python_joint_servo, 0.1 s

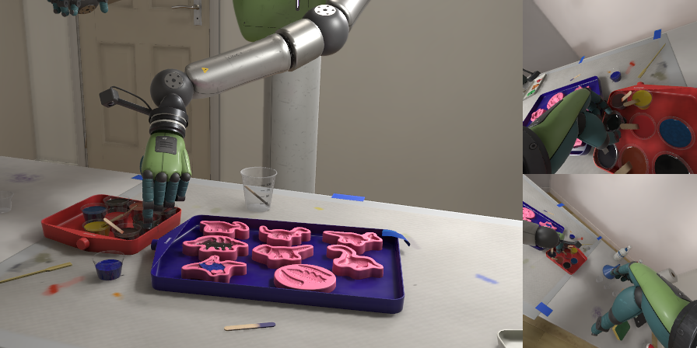R joints 67 38 -45 108 53 -96 39, 573 -165 345, 0 0 -100, 98 20 0, 96, tips 15 -12 123, 21 106 124, 4 106 125, -13 107 122, -28 104 102. L joints 64 5 -79 38 27 -60 92, 756 109 33, 13 -12 -98, -78 -63 -3, 22, tips 15 -21 125, 15 -72 125, 6 -44 67, -10 -42 59, -22 -41 54. Camera 1494 709 400, -84 -45 -30, -48 88 2
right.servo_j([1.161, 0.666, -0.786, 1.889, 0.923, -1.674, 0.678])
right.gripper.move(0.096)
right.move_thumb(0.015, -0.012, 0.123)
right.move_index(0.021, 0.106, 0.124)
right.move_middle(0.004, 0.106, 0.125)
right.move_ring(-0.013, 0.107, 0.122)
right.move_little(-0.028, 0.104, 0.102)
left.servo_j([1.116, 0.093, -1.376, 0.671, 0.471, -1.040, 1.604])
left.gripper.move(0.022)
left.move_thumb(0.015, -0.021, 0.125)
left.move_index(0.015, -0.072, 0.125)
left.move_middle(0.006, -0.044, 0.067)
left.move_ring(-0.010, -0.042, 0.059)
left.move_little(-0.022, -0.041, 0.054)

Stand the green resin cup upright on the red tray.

left.gripper.move(0.023)
left.move_thumb(0.015, -0.020, 0.125)
left.move_index(0.015, -0.073, 0.125)
left.move_ring(-0.010, -0.041, 0.060)
left.move_little(-0.021, -0.041, 0.053)
